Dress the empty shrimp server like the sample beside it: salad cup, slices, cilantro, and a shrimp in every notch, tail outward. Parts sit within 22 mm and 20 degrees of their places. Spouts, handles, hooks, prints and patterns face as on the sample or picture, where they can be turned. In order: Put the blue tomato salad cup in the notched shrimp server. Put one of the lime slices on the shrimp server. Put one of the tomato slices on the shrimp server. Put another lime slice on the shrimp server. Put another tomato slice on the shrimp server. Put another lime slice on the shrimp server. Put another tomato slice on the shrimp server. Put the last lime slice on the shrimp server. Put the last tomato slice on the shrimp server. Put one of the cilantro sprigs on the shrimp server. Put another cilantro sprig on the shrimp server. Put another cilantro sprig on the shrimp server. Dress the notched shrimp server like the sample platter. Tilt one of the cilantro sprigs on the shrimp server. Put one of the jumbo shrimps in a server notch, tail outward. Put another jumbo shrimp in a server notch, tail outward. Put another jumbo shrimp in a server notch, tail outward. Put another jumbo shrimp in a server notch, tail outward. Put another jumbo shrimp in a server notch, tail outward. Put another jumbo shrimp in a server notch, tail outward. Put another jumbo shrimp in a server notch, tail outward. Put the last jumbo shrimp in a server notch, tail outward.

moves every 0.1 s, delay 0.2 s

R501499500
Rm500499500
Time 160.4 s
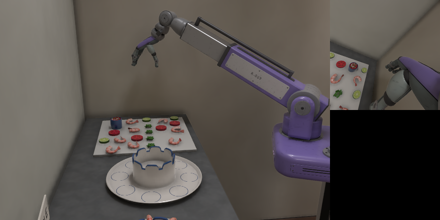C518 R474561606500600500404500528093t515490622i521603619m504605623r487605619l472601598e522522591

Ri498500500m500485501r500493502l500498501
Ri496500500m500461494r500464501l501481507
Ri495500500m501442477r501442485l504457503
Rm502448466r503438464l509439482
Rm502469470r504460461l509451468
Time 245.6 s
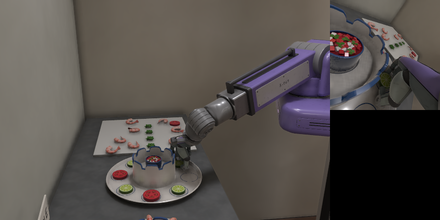C518 R510631492500600500456500590021t517520605i517576605m507535584r492531576l482532569e546574481

Rt500498501i500502500r500500499
Ri500502500r500500499
Rt500498501m500500501
R500494503t499496501i499502502r500500501l500500501
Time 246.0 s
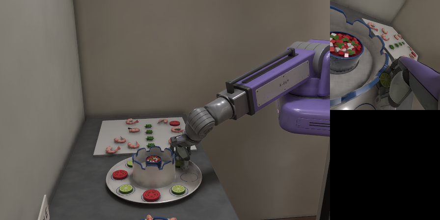C518 R510631492500600500456500590023t517519606i517578605m507535584r492531577l482532569e546574481

R500485506500501500500t498493505i498505507m500501502l500500502
R499477518500503500500i498505508
R497472533500506500500t499496504r499500500l500501501
R495473549500510500500t500498502
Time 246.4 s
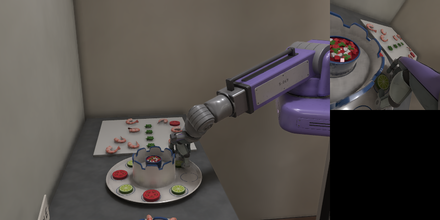C518 R509625496500600500459500591033t515512611i515584612m507536586r492531578l482532570e546570483

R494476558500513500500
R494483563500515500500
R496488565501517500500
R498492567501519500500
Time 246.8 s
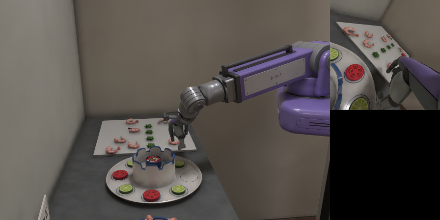C518 R507617518500600499475501597035t515511612i515584613m507536586r491531578l482532570e542562499

R501495568501519501500
R504498568501519501500
R506500568501519500500
R506502567501518500500
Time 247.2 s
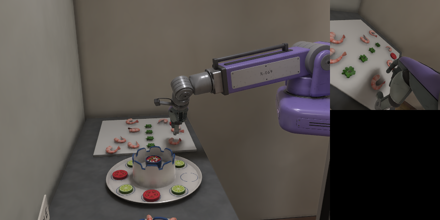C518 R507615545500600499501501600035t515511612i515584613m507536586r491531578l482532570e536560518

R505503566501518500500
R504505566501517500500
R502507565501516500500
R501508558501513500500
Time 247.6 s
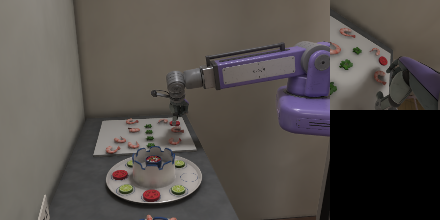C518 R509616567500600499522501598035t515511612i515584613m507536586r491531578l482532570e531561538

R500509550501510500500
R500509539501507500500
R500510528501505500500
R501507517
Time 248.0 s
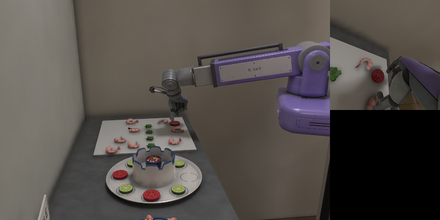C518 R509620587500600499535501594035t515511612i515584613m507536586r491531578l482532570e527564555

R501504507
hold
hold
hold
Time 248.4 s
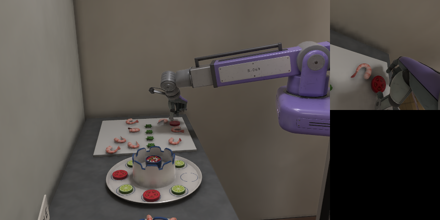C518 R509622591500600500537500593035t515511612i515584613m507536586r491531578l482532570e526566558

hold
R500509500
R501518500
R501520500
R501516501
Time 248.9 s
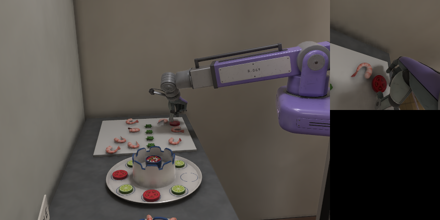C518 R509625591500600500538500593035t515511612i515584613m507536586r491531578l482532570e526569558

R500509501
hold
hold
R501503500t501504496i501497495
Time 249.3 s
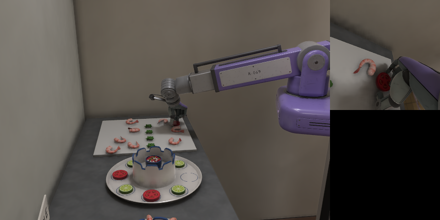C518 R509629591500600500537500593035t515511612i514584613m507536586r491531578l482532570e526573558

R501504500t501506495i501496493
R500505500i501495493
R500503501t501505497i501495496
R501502501t501505498i501495498
R501502501t500501500i500499500
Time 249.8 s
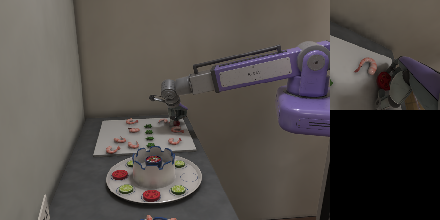C518 R508630591500600500537500593027t515516607i516580606m507536586r491531578l482532570e525574558

Rt500499501m500499499r500500498l501500500
Rl501500499
Rm500499498
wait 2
R501499500
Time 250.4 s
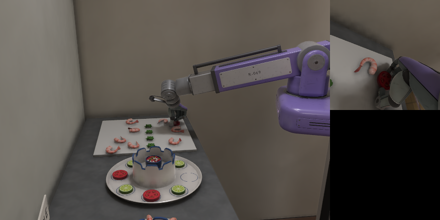C518 R509631591500600500537500593024t516518606i516579606m507535584r491531577l482532569e526574558

R501495499
R501488492t500501500i501499499r500499498
R501483482500499500500i500499499
R503481465500498500500
R504482450500497500500
